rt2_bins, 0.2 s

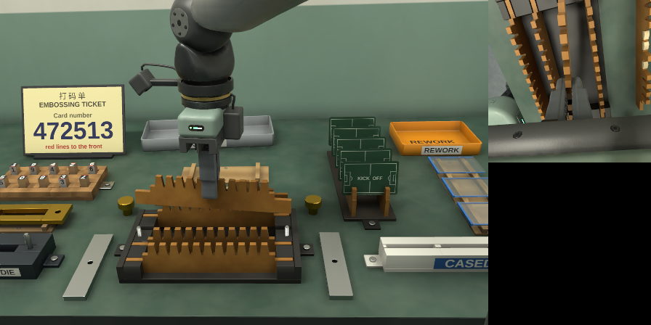R 370 339 898, -7 1 -100, 99 -12 -7, 6. Camera -205 260 1239, 88 5 -47, 4 -100 -3

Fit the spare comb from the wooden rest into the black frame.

0 129 128 128 125 117 146 255
